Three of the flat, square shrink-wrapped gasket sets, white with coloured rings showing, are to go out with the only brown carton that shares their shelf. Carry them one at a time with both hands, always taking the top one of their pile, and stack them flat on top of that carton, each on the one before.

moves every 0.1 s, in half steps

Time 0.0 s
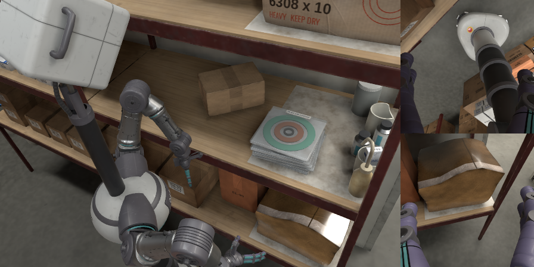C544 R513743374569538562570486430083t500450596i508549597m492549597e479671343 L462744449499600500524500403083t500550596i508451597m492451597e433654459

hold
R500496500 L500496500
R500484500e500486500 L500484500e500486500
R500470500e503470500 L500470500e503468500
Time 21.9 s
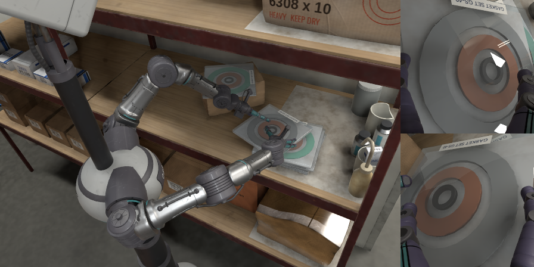C544 R546702453529545585584532455083t500450596i508549597m492559592e493671381 L533701476576565504539459418083t500550596i508448596m492442593e456640469

R497472500m500485507 L499470499m500513506
R497468500m500483508 L499466499m500515506
R499478501m500482508 L499478499i500504502m500516507
R499490501m500480508 L501490499i500504502m500518507
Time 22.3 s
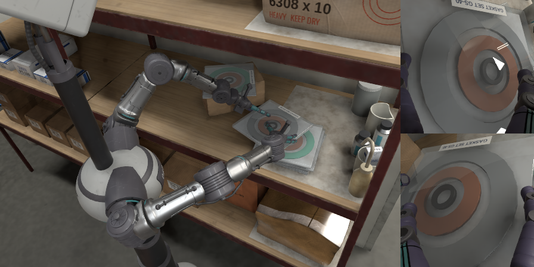C544 R547697452529545585584531455083t500450596i508549597m492558592e492668381 L533696476576565504539459418083t500550596i508449596m492443593e453638470

Rm500479508 Li500504502m500519507
Rm500478508 Lm500520507
R496496501m500476508 L501496496i500504502m500522507
R497484497503498503500m500474508 L504484493500502500500i500504501m500523507
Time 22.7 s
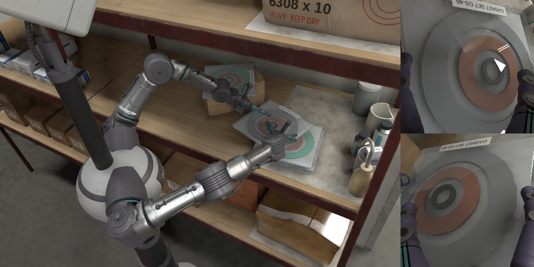C544 R547697452529545585583531455083t500450596i508549597m492557593e492667381 L533696476576565504539459418083t500550596i508450597m492444594e453638470

R497466491506496506500m500473508 L510466490501504501500i500504501m500524507
R495440483510496507500m500472508 L514442492503508503500i500504501m500525507
R489418483514494509500m500470508 L516424496506512503500m500526507e484500524
R473408498517492512500m500469508 L508416517508514503500m500527507
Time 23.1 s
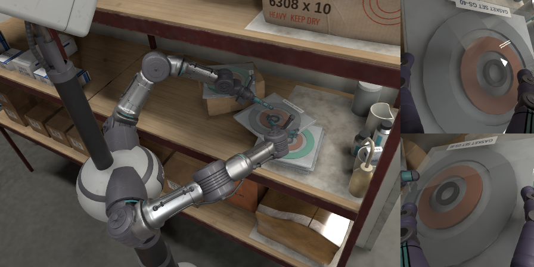C544 R547687449526542587583536457083t500450596i508549597m492556594e492661377 L535687475575567503537462415083t500550596i508451597m492446594e451637472

R456410521521492513500m500468508 L497418542510516504500m500528507
R439432549521492513500m500468507 L481438566508516506500m500528507
R428458570521494510500m500468507 L465464584507514504500m500529507
R423480584518494507500m500467506 L456486593508512503500i500501501m500530507
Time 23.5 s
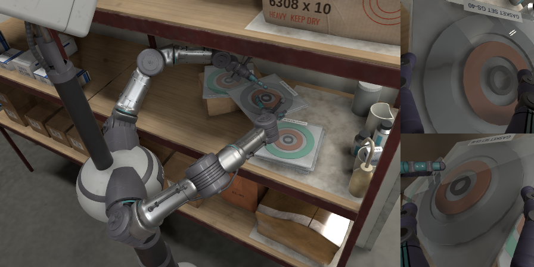C544 R535670456520530593581549467083t500450596i508549597m492552595e489653376 L531672489572570500528471409083t500550596i508453597m492447595e445640483

R423494590515494507500m500468506 L454500593507510501500m500531507
R423502590517492506500m500468506 L454504593507510501500m500531507
R423504590517492506500 L455506591507510501500i500499500m500532507
R423504590518494504500m500469505 L457508590507512501500i500498499m500533507
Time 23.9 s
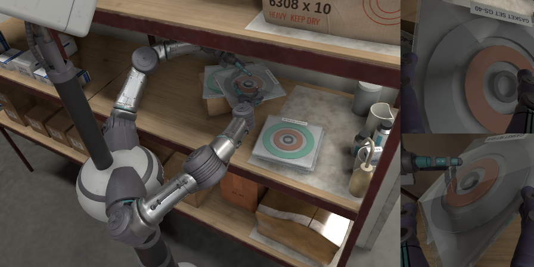C544 R520670474516521597579556475083t500450596i508549597m492549597e486656384 L521673510570571499521477405083t500550596i508453598m492447595e438646493

R421504591520494503500m500469505 L457510590507512501500
R421508585520492503500 L459512584507512501500i500498499m500534507
R427512577518492502500 L464516575507512501500i500498499m500534506
R447520557516494502500 L475524552506508500500m500535506
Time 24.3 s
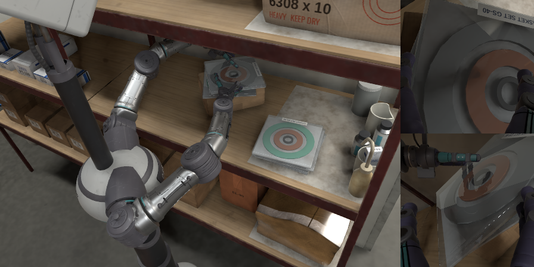C544 R506672490513511599579559483083t500450596i508549597m492548597e484665395 L513675528570572497514483403083t500550596i508452597m492448596e438654498

R467528538511494503500m500472504 L486532528503504500500
R483528520507494501500 L494530508m500535506
R491524508 L500522500m500536505
R496514499504500499500m500473504 L503512506500490500500
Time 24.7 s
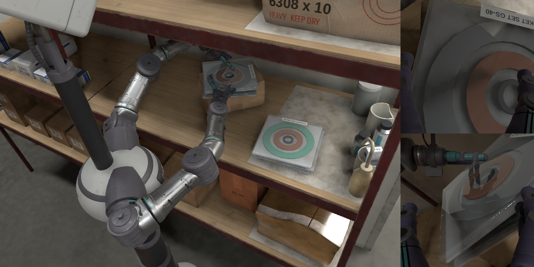C544 R501677496512506599579560486083t500450596i508549597m492547598e483673399 L510681535569572498511486402083t500550596i508451597m492448596e438657500

R500504492504502499500m500475503 L507502516500478500500m500536505
R503498486503504500500 L507494524497470500500
R503494483503504500500m500485501 L507492530497468500500m500526502
R503494486503504500500m500494501 L507494527500474500500m500516500
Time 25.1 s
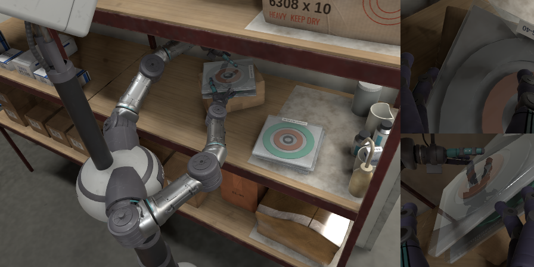C544 R501678493516506599578560484077t500450596i508549597m492527601e486675395 L512682540569572510530485406076t500550596i508451597m492475602e441658499

R503494489m500503500 L505494520500482500500m500503500
R500496492m500518498 Lm500479498
R499498496501500499500m500521496 L500498503m500472496
Rm500518496 Lm500475495
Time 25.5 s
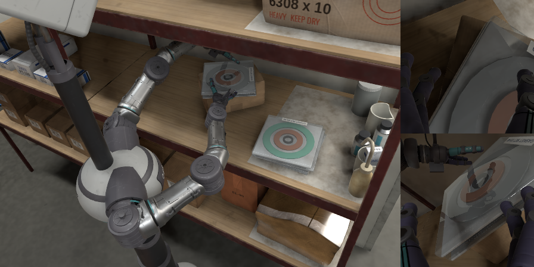C544 R501677491517505598578560484083t500450596i508549597m492539600e487676393 L513681543568572516537485408081t500550596i508451597m492466601e444659498

Lm500485496
R501500499m500505498 L500498497
R507502493499500499500 L502490484
R513504485497502497500 L503480469499500499500
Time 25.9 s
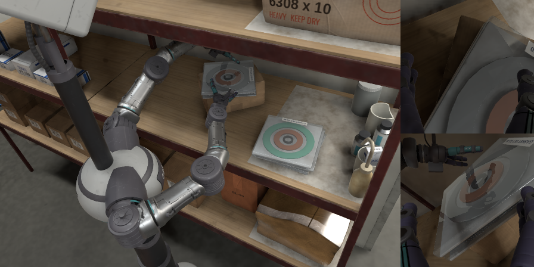C544 R502678490517505598578560483083t500450596i508549597m492548597e487676393 L513680542568572516537485408083t500550596i508451597m492451597e443657498

R523506475494502494500 L509468446497500497500e467462498
R533510465493502493500 L515458427496500496500
R540512458492502491500 L518452413493500496500
R543512452490502490500 L518454404493500496500
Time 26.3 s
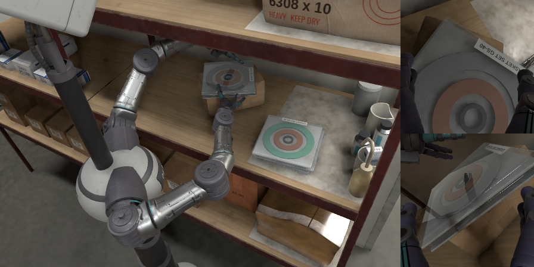C544 R509680484519509598581555479083t500450596i508549597m492549597e491674387 L516672527569571513537481409083t500550596i508451597m492451597e437648495

R546512450489504489500 L518462398493500496500
R550512448489504489500 L520470397492500494500
R553510445489504489500 L521484396492500494500
R556510443489504489500 L521498396492500494500e500466463
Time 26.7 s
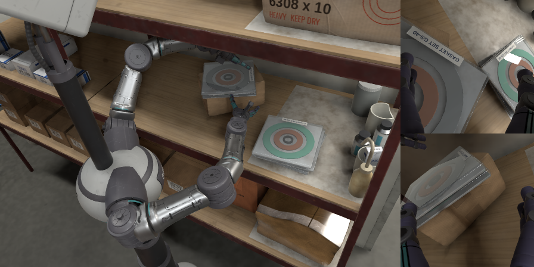C544 R520683472523515596585546473083t500450596i508549597m492549597e494670378 L520666504572568510536474410083t500550596i508451597m492451597e435638487

R556510443489504489500 L520516397493500493500e505472462
R556508443489502489500 L518536401494500494500e513474456
R556508443489502489500 L518554410493500496500
R559508440489504489500 L518568421492500494500
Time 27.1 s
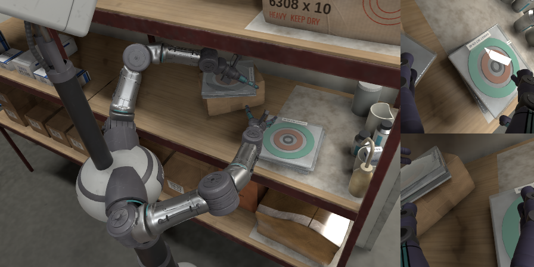C544 R532685459527521594588535467083t500450596i508549597m492549597e495667371 L525673483575566506535468412083t500550596i508451597m492451597e438632478

R566516433489504489500 L519570439492500494500
R572522427487504487500 L517566458492500494500
R572528427487504487500 L517558480492500494500
R570532429487504487500 L517546500492500494500
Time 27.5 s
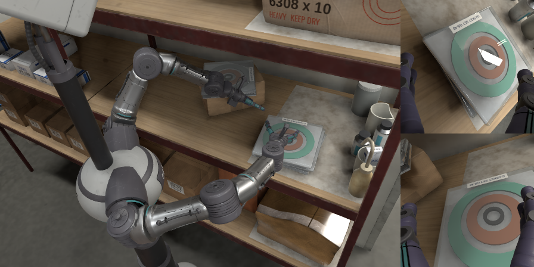C544 R548690444532527591589524462083t500450596i508549597m492549597e496668366 L529687473578563503534461414083t500550596i508451597m492451597e447633470

R566536433489504489500 L514536517492500494500
R559534440490504490500 L512528527494500494500
R544526454493502493500 L510518527496500496500
R529518469496502496500 L505510520
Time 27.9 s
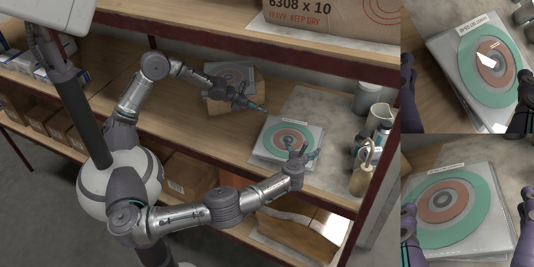C544 R561697431536531588590514459083t500450596i508549597m492549597e497675367 L532694478580560499532456416083t500550596i508451597m492451597e450638475

R513510485 L503504511499500499500
R504502496499500499500
hold
hold
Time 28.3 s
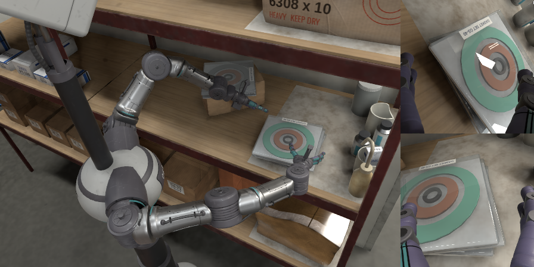C544 R563698429536531588590513458083t500450596i508549597m492549597e497677369 L532694479581559499532455417083t500550596i508451597m492451597e450640477

R497510503
R496520504
R494530503
R494538503
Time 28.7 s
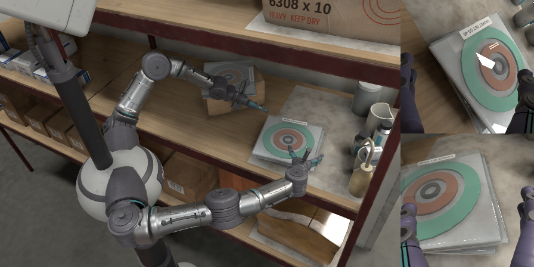C544 R562702430536531588590513458083t500450596i508549597m492549597e497679368 L532694479581559499532455417083t500550596i508451597m492451597e450640477

R494538503
R494534503
R490520504
R483506508
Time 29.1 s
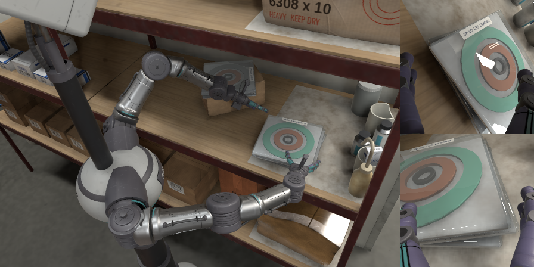C544 R561709430536531588590513458083t500450596i508549597m492549597e497683368 L532694479581559499532455417083t500550596i508451597m492451597e450640477

R470500507500500503500
R459498504499502504500
R456496504499504504500
R456496504499504504500
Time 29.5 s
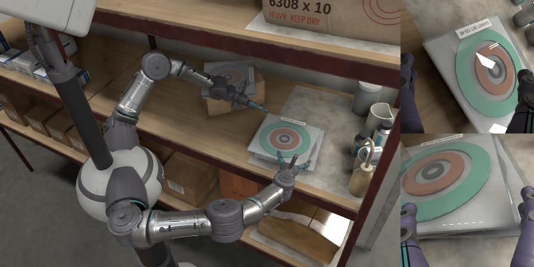C544 R553709432537533587589515456083t500450596i508549597m492549597e497678359 L532694479581559499532455417083t500550596i508451597m492451597e450640477

R458496505499502504500
R457498508500502506500
R456498509500504506500
R456496509500504506500
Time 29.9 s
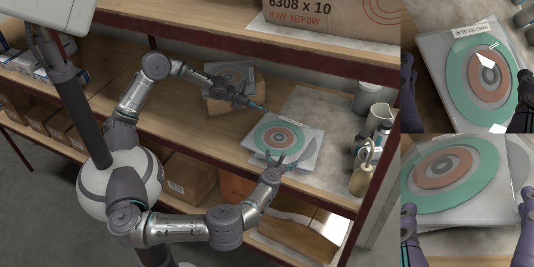C544 R545709433538534586587517455083t500450596i508549597m492549597e497676353 L532694479581559499532455417083t500550596i508451597m492451597e450640477

R456496512501504507500
R459498515501504507500
R469498511503502506500
R482498507503502503500
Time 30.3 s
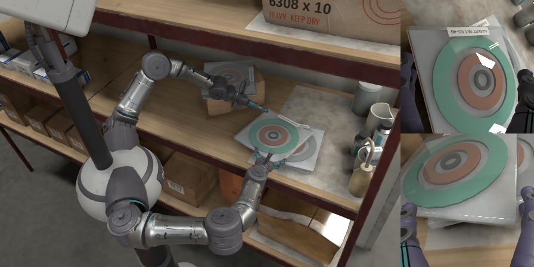C544 R535708436539535585585522452083t500450596i508549597m492550597e496676351 L532694479581559499532455417083t500550596i508451597m492451597e450640477

R501492501501502501500
R521486499500500503500
R541482510500498508500
R555480525501496513500
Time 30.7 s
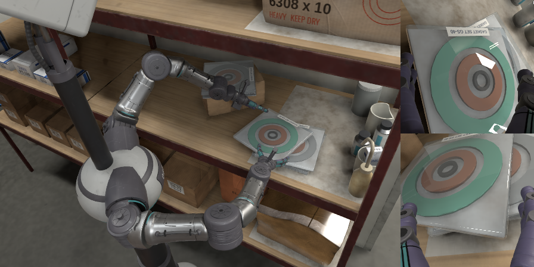C544 R539706437538536585584526452083t500450596i508549597m492549597e497672355 L532694479581559499532455417083t500550596i508451597m492451597e450640477

R560478536501496516500
R556478540500498514500
R543480536501498510500
R529484524501498507500
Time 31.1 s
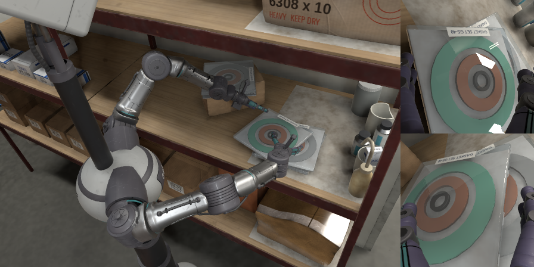C544 R551702445531539586582534454083t500450596i508549597m492549597e495670375 L532694479581559499532455417083t500550596i508451597m492451597e450640477

R515490513
hold
hold
hold
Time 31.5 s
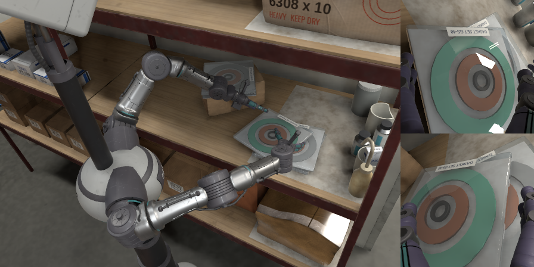C544 R553701447530540587582536455083t500450596i508549597m492549597e494673380 L532694479581559499532455417083t500550596i508451597m492451597e450640477

hold
R497502497499498499500 L490504496500496503500
R496504496499496499500 L482512493500490506500
R496508496499496499500 L483530491503488506500
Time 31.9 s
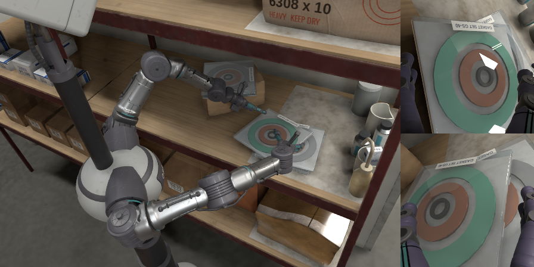C544 R552701446530540587583535456083t500450596i508549597m492549597e494673379 L530696479579561502536456418083t500550596i508451597m492451597e451638473

R496516499497496500500 L487546493501490504500
R494524503 L494544494
R493524507 L501532493
R490516510 L507518490
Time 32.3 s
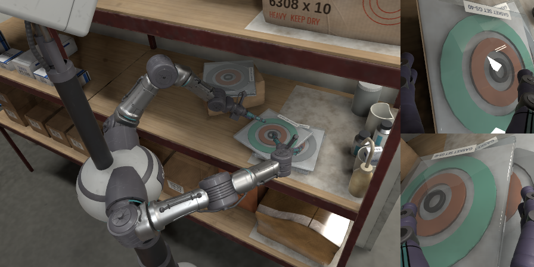C544 R551706447528541587583534457083t500450596i508549597m492549597e494675379 L529705477578562506540457419083t500550596i508451597m492451597e456639467

R487508513 L511508486
R486502514 L513502485
R484500515 L514500483
R487498513 L511498486
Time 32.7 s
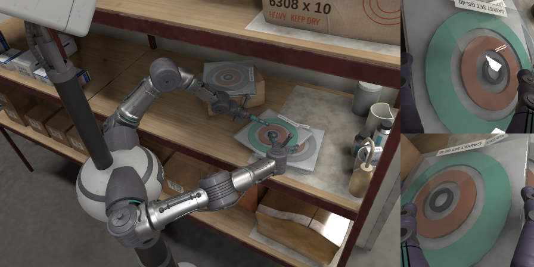C544 R548707450528541587583534457083t500450596i508549597m492555594e494674380 L532706474578562506541457419083t500550596i508450597m492445594e458641464

R490496510 L509496489
R493490507m500492504 L504490493m500508503
R496480504m500488506 L503480497i500502501m500511505
R497470503m500485507 L501470499i500503501m500514506
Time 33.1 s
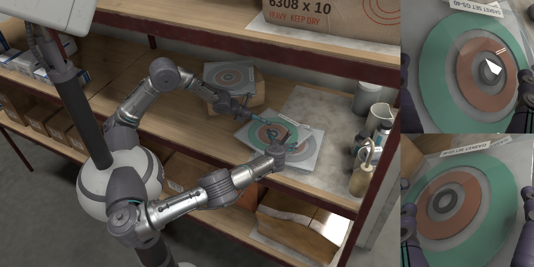C544 R548704451529541587583534456083t500450596i508549597m492559592e494672380 L533703473578563506541457419083t500550596i508448596m492442592e458640464

R499466501m500483507 L499468499i500504502m500515507
R497478500m500482508 L499476499m500517507
Rm500480508 Li500504502m500519508
R497498503m500479508 Li500504501m500520507
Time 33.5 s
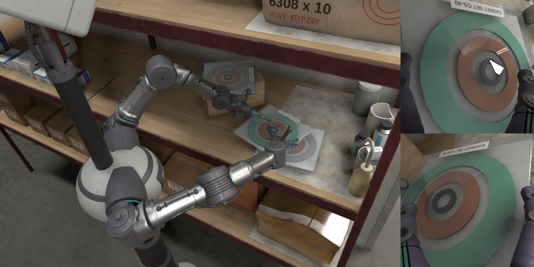C544 R548700450529541586583534456083t500450596i508549597m492557593e493669379 L532699473578563506541457419083t500550596i508449597m492444593e456638465

Rm500478508 Li500504501m500521507
Rm500476508 Li500504501m500522507
R496496504m500475508 L501494496m500523507
R497484500m500473508 L504482493i500504501m500524507
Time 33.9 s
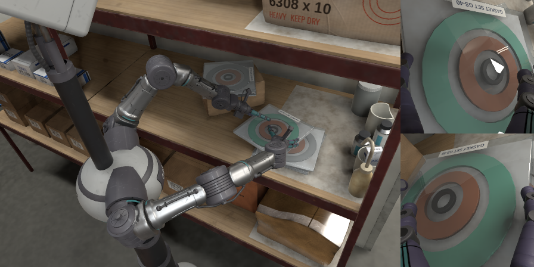C544 R548700450529541586583534456083t500450596i508549597m492556593e493669380 L532699473577563506541458419083t500550596i508451596m492445594e455638464

R499466496503498503500m500472508 L507466490500502500500m500525508
R497442491504498504500m500471508 L511442489501504501500m500526508
R494422491506496503500m500470508 L511422489501506501500m500527508
R487408498508496506500m500468508 L507410501503508500500i500503502m500528508e470490535
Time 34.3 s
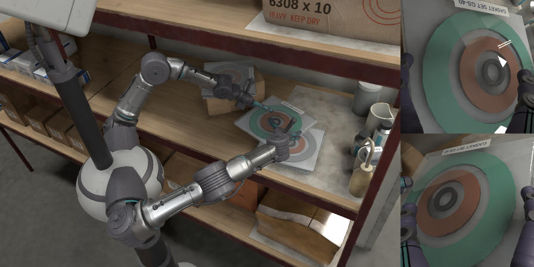C544 R548686447528540588583536457083t500450596i508549597m492556594e492663378 L534686472576564505540460417083t500550596i508451596m492445594e452635466

R477402508511494509500m500467508 L501406518504510501500m500530507
R459412529513494510500m500466508 L490416544506512503500m500531507
R443428550515494510500m500465507 L479436565507516504500m500531507
R431454567517492512500m500465507 L471460582508518506500m500532507
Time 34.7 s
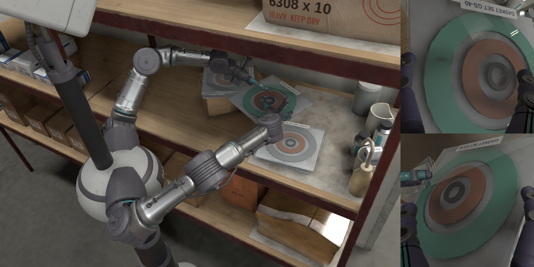C544 R540669454523533591581545463083t500450596i508549597m492554595e488653378 L531670484574567502533466412083t500550596i508453598m492447595e444636478

R426476578518492510500m500464507 L464482592510516504500i500501500m500532506
R423490584517492509500m500464506 L462494593508516503500i500500499m500533506
R421494583518492507500m500464505 L461500591508516503500m500534506
R420496584518492507500m500464505 L461502589508514503500i500498499m500534506
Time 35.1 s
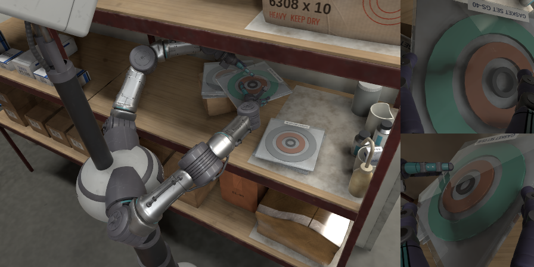C544 R526667468519525595580552471083t500450596i508549597m492551596e485651383 L524669502572569499525473407083t500550596i508454597m492448595e438642490

R423498584520492506500 L462504587508514503500i500497499m500534505
R423502584520492506500m500465504 L464506586510516502500m500535506
R423504584518492504500 L464508583510516502500m500535505
R426506581518492502500 L465510579508514503500m500535505
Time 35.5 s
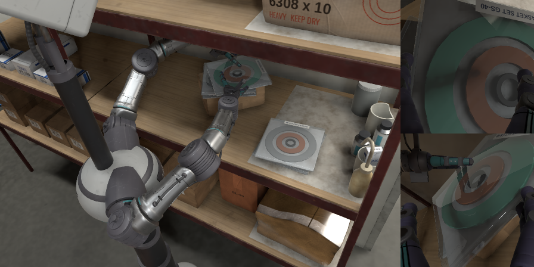C544 R509667487515513598579558481083t500450596i508549597m492547597e483657391 L514671524571571497514482403083t500550596i508451597m492448595e437650497

R430510574518492502500m500468504 L468512570507512501500m500536505
R450520555514492503500m500469504 L478522546504508499500m500536505
R471528534510494502500 L488530520501506499500m500536505
R484526518m500471504 L497528503m500537505
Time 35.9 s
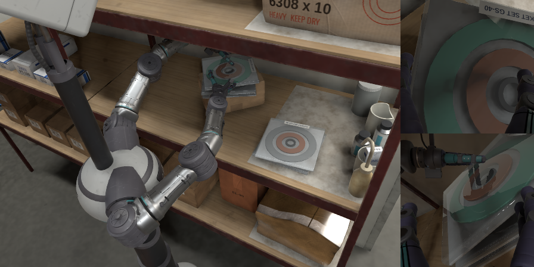C544 R501671495513507599579560486083t500450596i508549597m492546598e481667399 L510676534571571496509486401083t500550596i508451597m492449596e439656499

R491520508m500471504 L501520496499500501500
R497514500504498501500m500471504 L504510504499490501500
R500506492504502501500m500472504 L505502517499478501500
R502498487504504499500m500476503 L507496524500470500500
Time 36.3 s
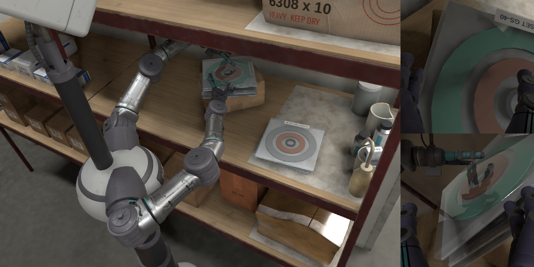C544 R501675494516506599578561484081t500450596i508549597m492535601e484672397 L511678538570571503519486403083t500550596i508451597m492461600e440657499

R503494483504504499500m500483501 L508492528499470499500m500527502
R502494484503504500500m500493500 L504492524499474499500m500518500
R502494490m500502500 L501494516500482500500m500506500
R500496494m500519497 L499496507500490500500m500483499
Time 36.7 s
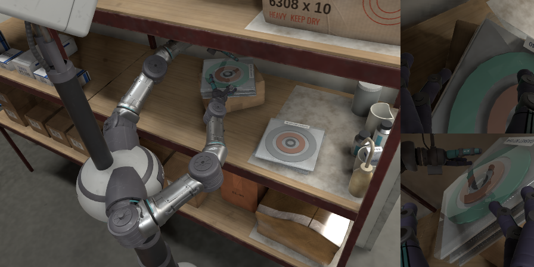C544 R501674492518505598578561483076t500450596i508549597m492524602e486674394 L512677542569571514533485407073t500550596i508451597m492481601e443658498

R500498497m500523496 Lm500473497
Rm500520495 Lm500474496
Rm500512496 Lm500483496
R499496499 L499496499
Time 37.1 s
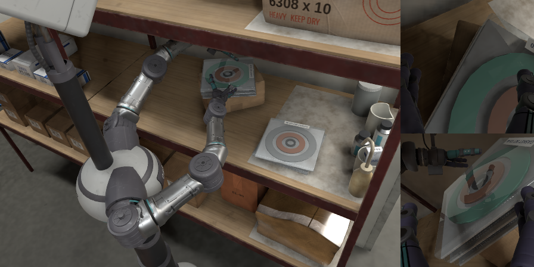C544 R501674491518505598578561483083t500450596i508549597m492547597e487674394 L512677542569571515535485408083t500550596i508451597m492453598e443657498

R496486493m500503499 L493488493
R493474484 L485476484
R483464466 L466466468m500499499e433464512
R472458446 L451464453
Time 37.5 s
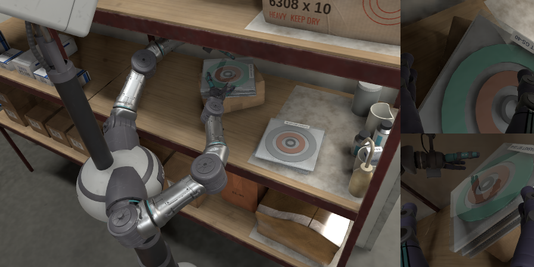C544 R499668486518505598578561483083t500450596i508549597m492550597e489670390 L507672537569571515535485408083t500550596i508451597m492451597e435652499

R464464429 L440468438
R460472419 L434480430499502501500e398484507
R464482426 L440490436e419538529
R468492439 L448492447e446576539
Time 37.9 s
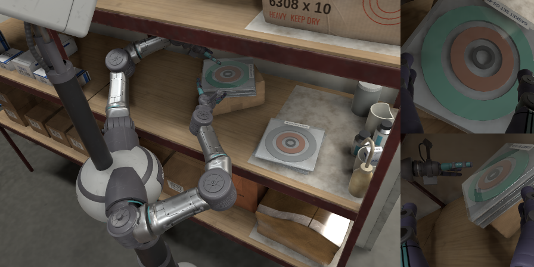C544 R491662470518504598578561483083t500450596i508549597m492550597e494668375 L494668523569571514534485407083t500550596i508451597m492451597e414651502

R472496449 L455490463e469572531
R478496457 L464492471e481550518
R485498470 L476498479e489530508
R493500487 L489500489
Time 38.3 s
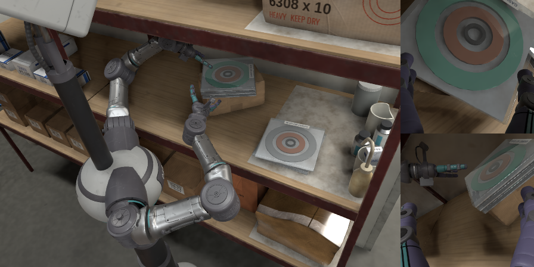C544 R487662462518504598578561483083t500450596i508549597m492549597e496668367 L487667518569571514535485407083t500550596i508451597m492451597e409663507

hold
L501500501500500500500
hold
hold
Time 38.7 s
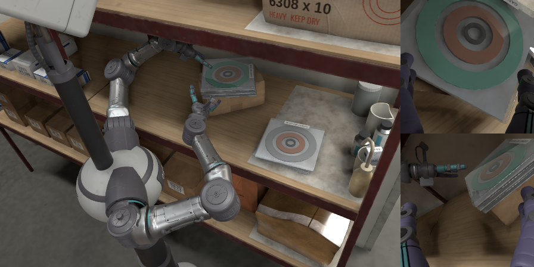C544 R487662462518505598578561483083t500450596i508549597m492549597e496668367 L487667518569571514535485407083t500550596i508451597m492451597e409663507

hold
hold
hold
L499498499
